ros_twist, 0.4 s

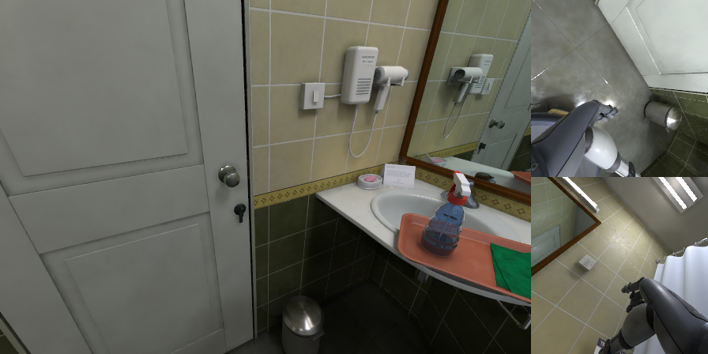R 301 -721 1127, 52 -81 -26, 14 -22 97, 72, tips 15 -12 123, 16 105 124, 6 44 75, -10 40 66, -22 39 60. L 260 243 483, 69 -70 -20, -22 -46 86, 96, tips 15 12 123, 21 -106 124, 4 -106 125, -13 -107 122, -28 -104 102. Base. Head 9 25. Camera 141 15 1312, 90 15 -42, 16 -99 0

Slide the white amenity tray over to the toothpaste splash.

right_twist: {linear: {x: -0.012, y: -0.014, z: -0.001}, angular: {x: 0.04, y: 0.03, z: -0.10}}
right_gripper: {position: 0.072}
right_thumb: {thumb_x: 0.000, thumb_y: 0.000, thumb_z: 0.000}
right_index: {index_x: 0.000, index_y: 0.000, index_z: 0.000}
right_middle: {middle_x: 0.000, middle_y: 0.000, middle_z: 0.000}
right_ring: {ring_x: 0.000, ring_y: 0.000, ring_z: 0.000}
right_little: {little_x: 0.000, little_y: 0.000, little_z: 0.000}
left_twist: {linear: {x: 0.000, y: 0.000, z: 0.000}, angular: {x: 0.00, y: 0.00, z: 0.00}}
left_gripper: {position: 0.096}
left_thumb: {thumb_x: 0.000, thumb_y: 0.000, thumb_z: 0.000}
left_index: {index_x: 0.000, index_y: 0.000, index_z: 0.000}
left_middle: {middle_x: 0.000, middle_y: 0.000, middle_z: 0.000}
left_ring: {ring_x: 0.000, ring_y: 0.000, ring_z: 0.000}
left_little: {little_x: 0.000, little_y: 0.000, little_z: 0.000}
cmd_vel: {linear: {x: 0.000, y: 0.000}, angular: {z: 0.000}}
head: {pan: 0.00, tilt: 0.00}
